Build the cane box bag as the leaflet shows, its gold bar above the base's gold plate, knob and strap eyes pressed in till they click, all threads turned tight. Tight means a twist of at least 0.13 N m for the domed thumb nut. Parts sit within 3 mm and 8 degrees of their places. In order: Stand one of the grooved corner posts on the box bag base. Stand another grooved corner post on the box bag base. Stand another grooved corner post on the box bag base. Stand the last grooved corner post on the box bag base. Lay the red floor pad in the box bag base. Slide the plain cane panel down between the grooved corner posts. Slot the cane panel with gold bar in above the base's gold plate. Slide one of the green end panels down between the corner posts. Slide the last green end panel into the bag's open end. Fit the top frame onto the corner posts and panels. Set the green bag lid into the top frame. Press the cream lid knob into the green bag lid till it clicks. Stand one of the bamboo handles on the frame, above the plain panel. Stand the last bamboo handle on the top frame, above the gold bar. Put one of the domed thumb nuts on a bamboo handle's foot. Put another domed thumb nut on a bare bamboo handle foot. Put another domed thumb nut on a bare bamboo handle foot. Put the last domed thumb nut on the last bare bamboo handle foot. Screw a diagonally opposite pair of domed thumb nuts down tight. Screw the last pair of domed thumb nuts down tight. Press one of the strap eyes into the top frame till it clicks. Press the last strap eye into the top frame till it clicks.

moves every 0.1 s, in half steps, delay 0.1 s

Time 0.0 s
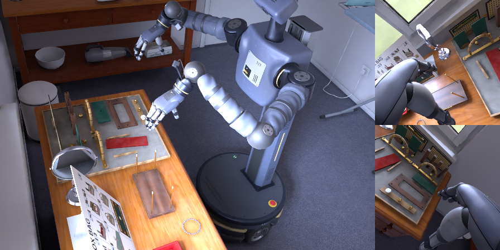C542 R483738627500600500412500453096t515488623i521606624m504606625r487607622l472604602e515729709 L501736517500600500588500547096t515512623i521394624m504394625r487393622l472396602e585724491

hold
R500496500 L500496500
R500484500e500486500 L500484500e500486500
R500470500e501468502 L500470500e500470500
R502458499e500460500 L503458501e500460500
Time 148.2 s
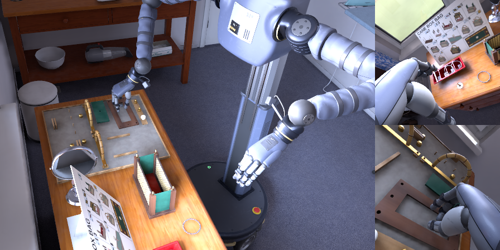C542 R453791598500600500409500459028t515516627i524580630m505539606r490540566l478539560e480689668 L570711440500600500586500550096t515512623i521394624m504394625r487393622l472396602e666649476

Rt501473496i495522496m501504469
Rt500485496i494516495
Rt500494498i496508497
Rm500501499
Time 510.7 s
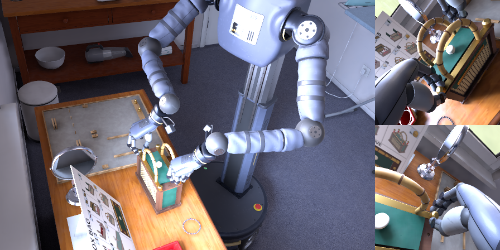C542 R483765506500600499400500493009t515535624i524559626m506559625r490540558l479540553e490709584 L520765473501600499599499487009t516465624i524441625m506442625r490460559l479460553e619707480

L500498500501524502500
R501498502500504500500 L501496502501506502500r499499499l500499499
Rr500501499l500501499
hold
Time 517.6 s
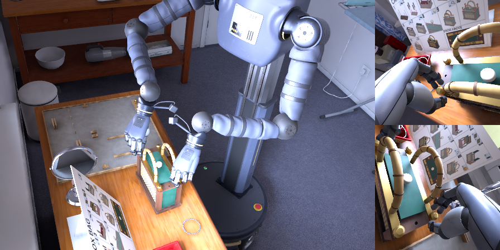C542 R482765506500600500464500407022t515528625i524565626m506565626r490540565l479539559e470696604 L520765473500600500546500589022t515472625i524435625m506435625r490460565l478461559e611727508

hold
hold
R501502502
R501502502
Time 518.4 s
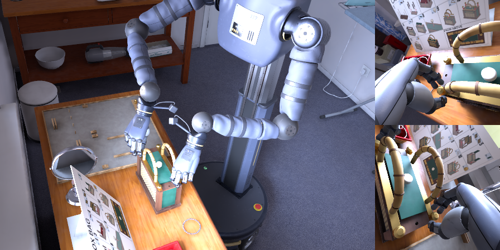C542 R483765506500600500464500407022t515528625i524565626m506565626r490540566l478539559e470696604 L520765473500600500546500589021t515472625i524435625m506435625r490460566l479461560e611727508

Rt500506500i500494500m500494500 Lt500493500i500505500m500505500
Rt500506500i500494500m500494500 Li500505500m500505500
R500500500501502502500i500493499m500494499 Lt500494500i500506500m500505500
Rt500501499m500498499 Lt500497499i500501499m500501499
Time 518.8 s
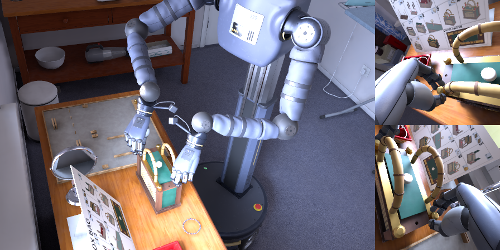C542 R483765506500600500463500407012t515532625i524559626m506559626r490540566l478539559e470696604 L520765473500600500546500589012t515467625i524440626m507439626r490460566l479461560e611727508

R500500500500504500500t500507498i499497499m500497498 L500500500500508500500t501493497i499503498m500503498r500500499l500500499
R501500502500522500500t501512497i498497499m500496498r500501498l501500498 L500500500500544500500t501488496i498504498m499504498r500500497l500500497
R501500502500544500500r500500497 L502500499500582500500t501487496i499506499m499505498
R502500499500568500500t501510497i499495498l501500497e530532474 L502498499501594502500r500500497l501500497
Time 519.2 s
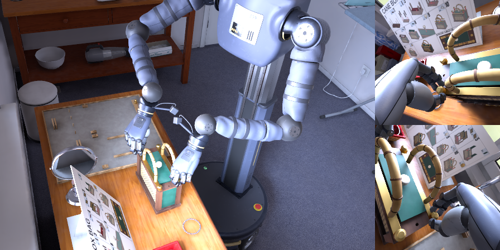C542 R483765506500600500448500414010t515534625i524559626m506559626r490540564l479539558e472699603 L520765473501600500571499570010t515465624i524440625m506440625r490460563l479461557e617724502

R501500497500586500500m500494498r500500497 L501498497501592502500i499507498r500500497
R501500497501596502500t502509497i499494498m500494497r500500497l500500498 L500500500503592501500r500500497l501499498
R499498498501602502500t503511496m500494497r500500497l500500498e565534429 L500500500503592501500r500500497l500500498
R499498498501606502500t503512496m500494497r499500497l500500498 L500498500501592502500
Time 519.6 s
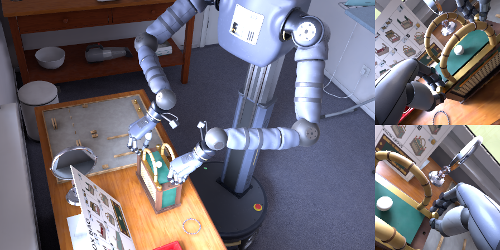C542 R483765506500600500405500468009t514534624i524557625m506559625r491540560l479539555e483707592 L520765473501600500600499508010t515465624i524440625m505440625r490460560l479460554e622713487

R502498499501600502500l500501498 L500498500501586502500i499506498r500499497l500500498
R503498501501562502500r500501498l500501498 L500498500501554502500
R503498501500522500500t504512497r500501498l500501498e511496480 L498498501501520502500
R501498502500504500500 Lr500499499l500499499
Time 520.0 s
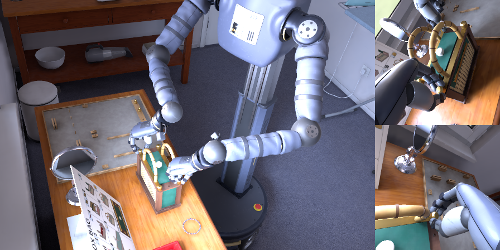C542 R483765506500600500401500515009t514535624i524558626m506559625r490541558l478541552e493710581 L520765472500600500595500468010t515465624i524440625m506440625r490459557l479460552e618708482

hold
Rt503511497r500501499l500501499 Lt500489496
Rt501505499i499497499m500497499r500501500 L501498502t500495498i499503499m500502499
Rt500499500i500501500m500501500r500500501l500500501 Lt501500500i500499500m500499500l500501500
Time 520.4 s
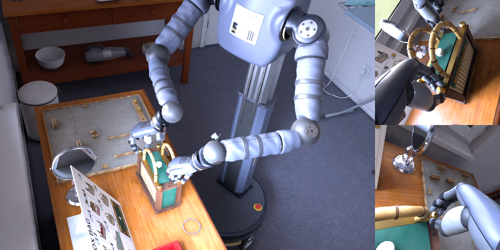C542 R483765506500600500401500516010t515534625i524558626m507559625r490541556l478542551e493709581 L520765473500600500595500468010t515465624i524440625m505440625r490459557l478459552e618708482

R500498500500472500500t500498500i500502500m500502500r500499501l500499501 L501498502499478498500t500501500i500498500m500498500
R500498500500432500500t500497500i500503500m500503500 L501500502501442497500t500502500i500497500m500497500
R500500500500406500500t500497500i500504500m500503500 L502500504500418500500t500503500i500496500m500496500r500501500
R499500503499396498500t500496500i500505500m500504500r500500502l501500502e429472574 L500500504498410501500t500504500m500497500e516546548
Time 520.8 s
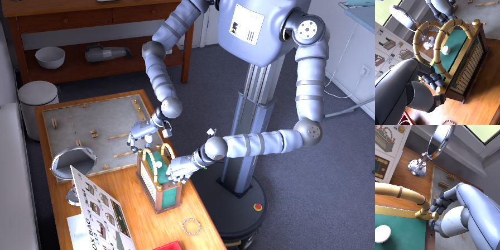C542 R483765505499600501404500473016t514531625i524561626m507563626r490540558l478541552e485708590 L520765473501600500600499504016t515468624i524437625m505437625r490459557l478460552e622711485

R499500503499396498500t501498500m500502500r500500504l501499504 L498498501498408501500m500499500
R499500503499402498500e441456560 L497500499500410500500t500502500r500500501l501500501
R501500502499416498500i499500500r500501504l500500503 L497502499500408500500r500501502
R500498500499434498500r500501503l500500502 L500502500499402498500r499499505l500499504
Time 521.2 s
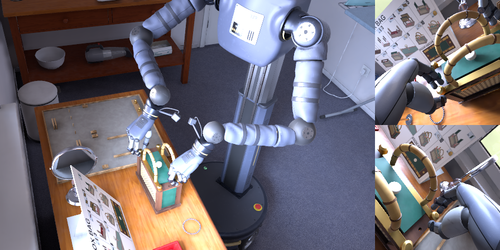C542 R483765506500600501445500417021t515529625i524565626m507565626r490541562l479540556e473699602 L520765473500600501575500566021t515471624i524435625m505436625r491460558l479460553e619722499

R500498500497456499500r500500502 L503500501497422499500m501500500r500500504l500500504
R498498501497480499500r500500502l500500502 L501500502497462499500r500501503
Lr500501503l500500502
Rr500500502l500500501 L501500497499498498500l500500502
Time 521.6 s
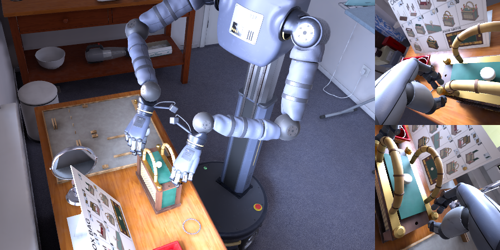C542 R483765506500600500463499407021t515529625i523565626m507565626r490541565l478540559e470696605 L520765473499600500547500588021t515471624i524435625m506436625r490460563l478460557e612726507

Rr500499501l501499501 Lr500500502
Lr500500502l500500501
R498500501 L501500502l500500501
Lr500499501
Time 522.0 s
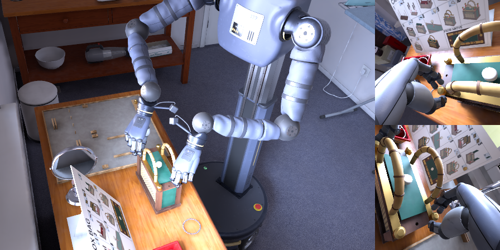C542 R483765506500600500463500407021t515529625i523565626m507565626r490540566l479539560e470696605 L520765473500600500547500588021t515471624i524435625m506436625r490460565l478460558e611726507

L503502501l501501501
hold
hold
hold
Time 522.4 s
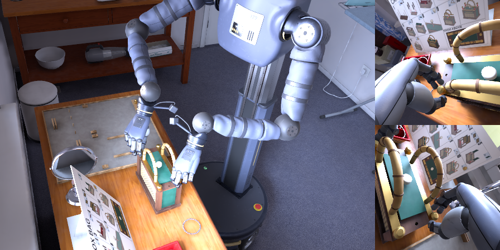C542 R483765506500600500463500407021t515529625i523565626m507565626r490540566l479539560e470696604 L520765473500600500547500588021t515471624i524435625m506436625r490460566l479461559e612726507

hold
Rt500506500i500494500m500494500 L500498500t500495500i500505500m500505500
R500502500503498501500 L500498500500498500500
Rt500506500i500494500m500494500 Lt500495500i500506500m500505500
R500500500500500500500t500501500i500496500m500494500 Lt500495500i499501500m500505500
Rt500504499i500498499m500498499 L500500500500502500500t500499500i499502500m500501500
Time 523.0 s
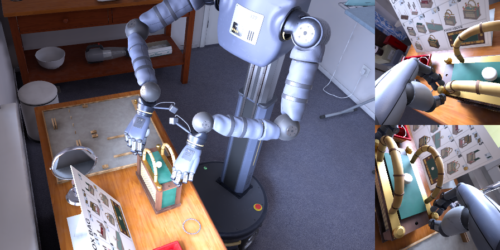C542 R483765506500600501463500407012t515532625i524559626m507559626r490540566l479539560e470696604 L520765473500600500546500589012t515467625i525439626m507440625r490460566l479461559e611726507

R501500502500504500500t500509497i499497498m500497498r500500499l500500499 L500500500500508500500t501495498i499504498m500501499
R501500502500522500500t501513496i499495498m499496497r500500497l500500497 L500502500500544500500t501492497i499507498m500503498r500500497l500500498
R502500499500544500500t501513496i499493498m499494497e518522486 L500500500500582500500i499506498
R501500497500568500500r500500497l501500497 L503498501500594500500t501492498r500500497l501500497
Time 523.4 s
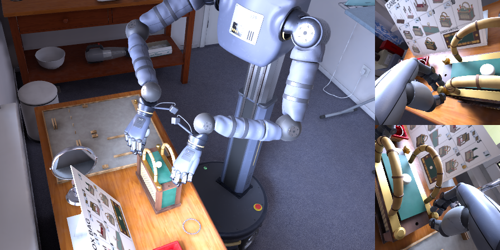C542 R482765506500600500453500412010t515534624i524559626m506559626r490540564l479539558e472699603 L520765473500600500565500576010t515465624i524439626m507441625r490460564l479461558e617723500

R501498497500586500500r500500497 L503500501503592501500t501491497i499506498r500500497
R502498499501598502500t502512496l501501498e555540441 L501500502503590501500t501490497i499507498m499504498r500500497l501499497
R501498497501604502500r500500497l500500498 L501500502502592499500r500500497
R499498498501604502500 L500500500500592500500r500500497l500500498
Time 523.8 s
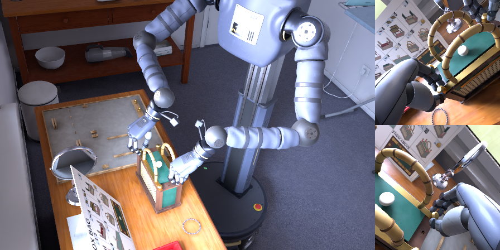C542 R483765506500600500409500459009t514534624i524558625m506559625r491540561l479540555e483708591 L520765473501600500599499517009t515465624i524439626m506442625r490460561l479460555e622712486

R502498499501598502500r499500497l500500498e566514426 L502500499501586502500l500500498
R503498501501564502500 L500498500503554501500r499499498l500500498
L500498500503522501500
R501498502500504500500m500494497r500501499l500501499 Lt501492498m500502500r500499498l500499499
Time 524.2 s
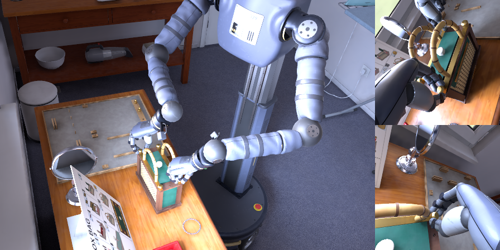C542 R483765506500600500401500515009t514534624i524557625m506559625r490540558l479540553e493710581 L520765472501600500595499468009t515465624i524439626m506442624r490459558l479460552e618707481

L501498502500500500500t500494498i499506498m500501500r500499499
Lr500499499l500499499
Rt503512497r500501499l500501499 Lt500493498r500498499
Ll500499500
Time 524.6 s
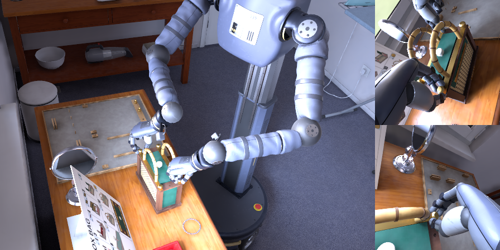C542 R483765506500600500401500516009t515534624i524557625m506559625r490541557l478541552e493710581 L520765473500600500595500467009t515465624i524439626m506442625r490458557l478459551e618707481

R500498500
R500496500r500502499
hold
hold
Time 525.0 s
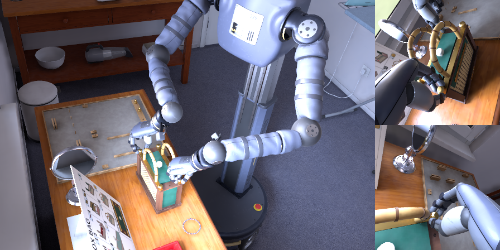C542 R483765506500600500401500516009t515534625i524558625m506558625r490543556l478541551e493710581 L520765473500600500595500467009t514465624i524439626m506442625r490457556l478458551e618707481

Rt501510497i499495498m500495498 Lt501495499i499505499
R500496500500492500500t501504499i499498499m500498499 L501498502500494500500t500498500i500502500m500501500
R500496500500458500500t500499500i500501500m500501500 L501498502500464500500t500501500i500499500m500499500e519514514
R500498500500420500500t500498500i500502500m500502500 L501498502500430500500t500502500i500498500m500498500e529538538
R501498502500400500500t500497500i500503500m500503500 L502498504500414500500t500503500i500496500m500496500
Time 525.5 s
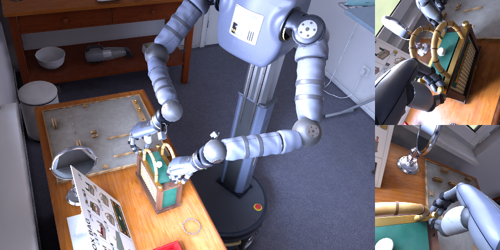C542 R483765505500600501400500494012t516533625i524559626m506560626r490543556l478541551e487708588 L520765472501600500599500485012t514467624i525438626m506441625r490457556l478458551e621711484

R502498504499396498500t500496500i500504500m500504500e433468572 L500498504498408501500t500504500i500496500m500496500
R501500502499400498500t500496500i500505500m500504500r500497503l501498502 L498500501497408499500m500497500
R500502500499406498500t500498500r500498506l501498505 L497502499499410498500m500498500r500501501l500501501
R500502500499422498500m500501500r500498506l500498505 L499502498500406500500t501501499i499500499m500498500r500500503l500500503
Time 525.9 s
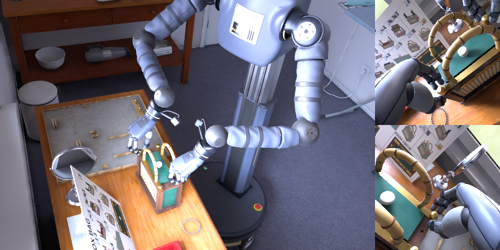C542 R483765506499600501432500427021t515529625i524564626m506565626r490541558l479540552e474701601 L520765473500600501586499551020t514471624i525434626m506437625r490457556l478458551e620721497

R498500501499442498500r500500503e468464522 L499500498497404499500t501500500r500501504l501502505
R499498503499468498500r500500502l500500502 L501498502497436499500l500501503
Rr500500502l501500502 L501498502497476499500i500501500r500503504l501502503
R502502499500498500500 L502502499r500502504l501501503
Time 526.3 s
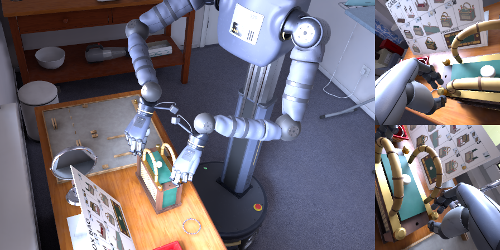C542 R483765506500600500462500407022t515528625i524565626m506565626r490540563l478539557e470696604 L520765473499600500547500588021t515471624i524435625m506435625r490458560l478460556e612726508

Rr500500502l500500502 Lr500502503
Rr500500502 L500500500r500500502l500500502
Lt500501500r500500502
L497500503
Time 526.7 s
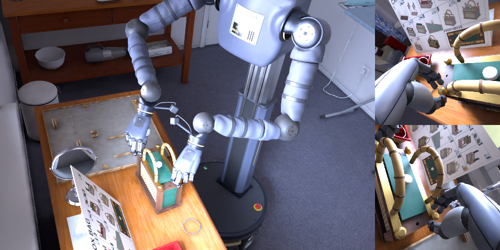C542 R483765506499600500463500407022t515528625i524565626m506565626r490540565l478539559e470696604 L520765473500600500547500588020t515471624i524436625m506435625r491460565l479461559e612726508

R499502503 L496500502
hold
hold
hold
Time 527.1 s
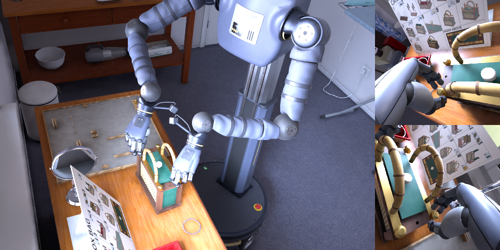C542 R483765506500600500463500407022t515528625i524565626m506565626r490540566l478539559e470696604 L520765473500600500547500588021t515472624i524436625m506435625r491460566l479461559e611726508

hold
R500500500500496500500t500507500i499494500m500494500 L501500502500496500500t500495500i500504500m501504500
R500500500500494500500 L501500502500494500500
Rt499507500i500494500m500494500 Lt500495500i500504500m500504500
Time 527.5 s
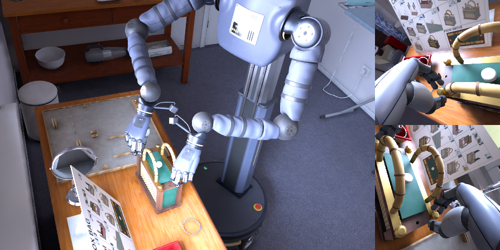C542 R483765506500600500465500406013t516533625i524561626m506561626r490540566l478539559e470696604 L520765473500600500545500589015t515469625i524439625m507438625r491460566l479461559e611727508

Rt500502499i500498499m500498499 Lt501500500i500504500m500505500
Rt500506498i499497499m500497498 Li500504500
R500500500500504500500t501510496i499495498m500495497r500500498l501501498 L500500500500508500500m500505500
R500498500500522500500t501513496i499494498m500493497r500500497 L500500500502544499500t500494498i499501499m500500499
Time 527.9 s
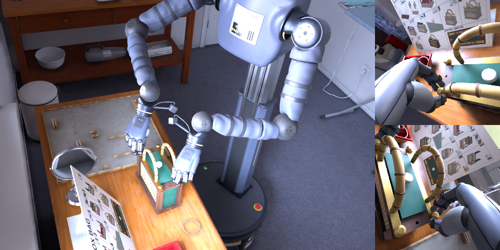C542 R483765506500600500464500407011t515534625i524560626m506561625r490540565l479539559e470696604 L520765473500600500547500588012t515469625i524442626m507442626r491460566l479461559e611726508

R502498499500544500500t501512496i499494498l501501497 L503500501502580499500t501489497i499502499m500501498r500499498l500500498
R502498499500568500500r500500497 L502500499501592502500t501486496i499504498m499503498r500500497l501500497
R502498499500586500500r500500497l500500498e543538458 L501498497501592502500t500488497
R502500499500598500500l500500498 L501498497501592502500t499489497r500500497l501499497
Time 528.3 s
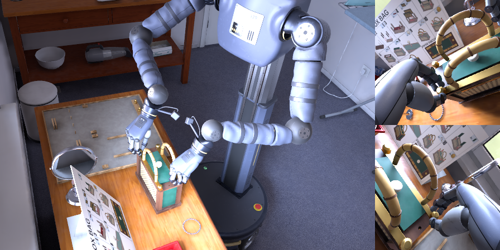C542 R483765506500600500425500433010t515535624i524560625m507561626r491540561l479540556e477703599 L520765473501600500590499543009t516466624i524441625m506442625r491460563l479461557e621719494

R499498498501604502500m499493497r500500497l500500498 L501498497501592502500t499490497i499506498m500504498r500500497
R499498498501606502500e568526421 L501498497501592502500l500500498
R500498500501600502500r499501497l500501498 L501498497501586502500r499500497l500500498
R501498502501562502500 L499496498501554502500
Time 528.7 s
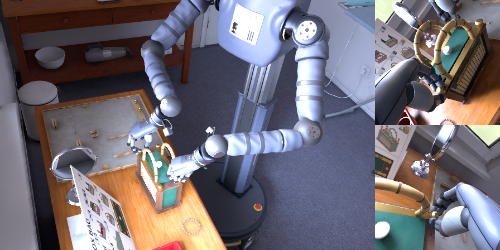C542 R483765506500600500400500504010t515535624i524559625m506560625r490541558l479540553e491710584 L520765473500600499597500478009t516465624i524441625m506442625r490460560l479460554e619709482

R501498502 L499496498501520502500
Rr500501499l500501498 Lt498491497r500499498l500499498
R501498502500500500500
hold
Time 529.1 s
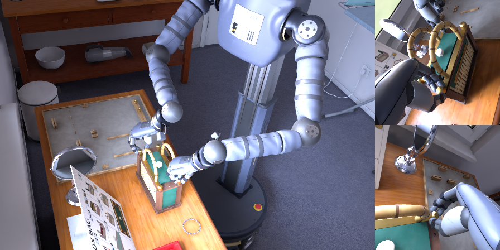C542 R483765506500600500401500514010t515535624i524559625m506560625r490542556l478542551e493710582 L520765473500600500595500469009t515465624i524441625m506442625r490460557l479459552e618708482

Rr500502499 Lm500505498r500498499l500499499
hold
R500496500 L502496499
hold
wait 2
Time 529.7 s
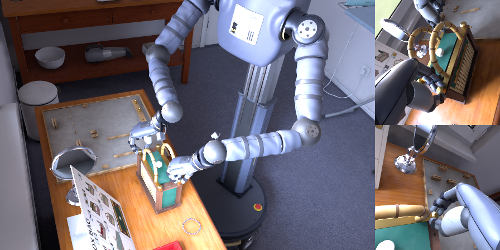C542 R483765506500600500401500514010t515535624i524559625m506560625r490543556l478542551e493710582 L520765473500600500595500469009t515465624i524441625m506441625r490458556l478458551e618708482

Rt501506498i500498499m500497499 Lt499496499i499503499m500503499
R500496500500492500500t499500500i500499500m500499500 L502496499499494498500t501500500i500501500m500501500
R500496500500458500500t500499500i500502500m500502500 L503496501499464498500t500501500i500499500m500499500
R499498503500420500500t500498500i500503500m500503500e443486559 L503498503500430500500t500503500i500497500m500497500
R500498504500400500500t500497500i500504500m500504500 L502500504500414500500t500503500i500496500m500497500e524540540
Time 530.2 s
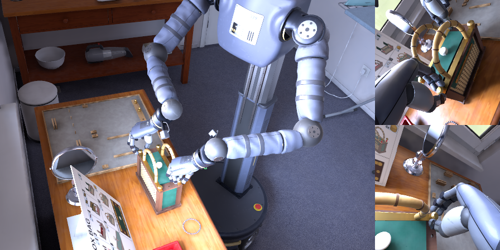C542 R483765505500600500401500483015t515532625i524561625m506562625r490543556l478542551e487709588 L520765472500600500600500496013t515467624i524439625m506438626r490458556l478458551e622710483

R500500504500396500500 L500500504500410500500m500498499
R502502504499398498500e439462565 L499500503500408500500
R501500502499404498500i500501500r500499502l500499501 L498500501500408500500
R501500502499422498500r500498506l501498505 L498502501499406498500
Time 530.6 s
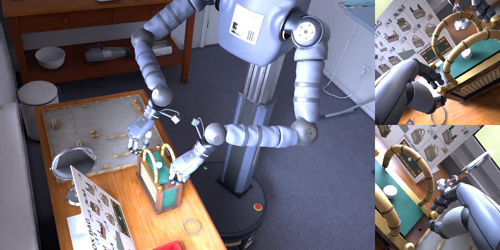C542 R482765506499600500440500420020t515529625i524564625m506564626r490543556l478542551e474701601 L520765473500600501580500560018t515469624i524436626m506437625r490458556l478458551e620721496

R501500502499442498500i500501500r500498504l501497505 L501502502499406498500t500501500m500499500r500500503l500501504
R500500500499466498500r500498506l501499505 L501500502499436498500r500501504l500501503
Rr500499505l500500504 L500502504499476498500t500502500r500502507l501502506
Ll500501503
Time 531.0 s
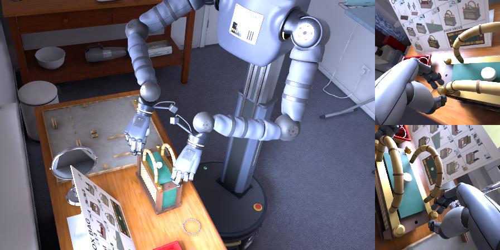C542 R482765506500600500464500407020t515529625i524565625m506564626r490540564l479539557e470697604 L520764473500600500545500589019t515470624i524436626m506436625r490459561l478460555e612726507

R502500499500500500500r500500502l500500502 Lr500501505l500500503
Lr500500502l500500502
Lr500500502l501501502
Ll501500501
